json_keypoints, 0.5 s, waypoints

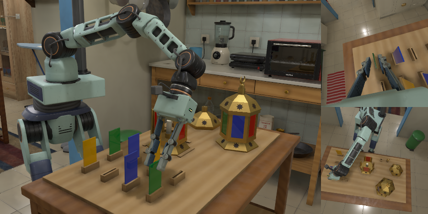R 717 -23 119, 15 -52 -84, -96 -27 0, 28. Camera 1311 -483 480, -75 60 -28, 62 79 2
{"arm": {"points": [699.6, 39.4, 220.0, 740.5, -16.9, 119.4, 694.2, -29.7, 119.2]}}

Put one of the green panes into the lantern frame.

{"arm": {"points": [699.6, 39.4, 220.1, 727.0, -20.6, 119.4, 707.7, -26.0, 119.3]}}
